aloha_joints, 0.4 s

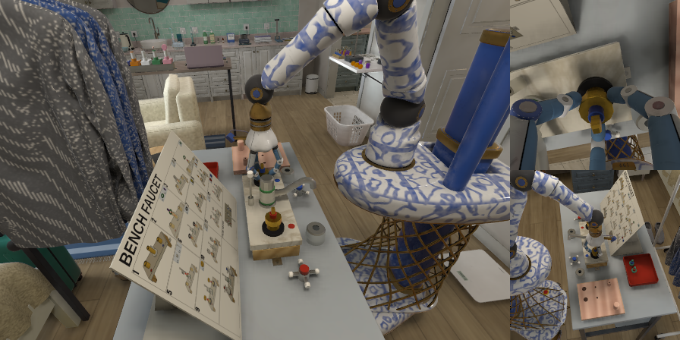R joints -45 29 -41 112 25 49 117, 469 87 98, -1 1 -100, -59 -80 0, 38, tips 0 -26 146, 27 9 146, -20 17 146. Torso joints 518. Base. Camera 446 729 536, 6 -83 -56, -100 -4 -4
[-0.781, 0.501, -0.711, 1.957, 0.441, 0.848, 2.036, 0.27, 0.000, -0.026, 0.146, 0.027, 0.009, 0.146, -0.020, 0.017, 0.146, 0.518, 0.000, 0.000, 0.000]

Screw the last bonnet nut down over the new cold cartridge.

[-0.750, 0.424, -0.675, 1.959, 0.347, 0.882, 1.804, 0.45, 0.000, -0.040, 0.146, 0.036, 0.020, 0.146, -0.035, 0.021, 0.146, 0.518, 0.000, 0.000, 0.000]
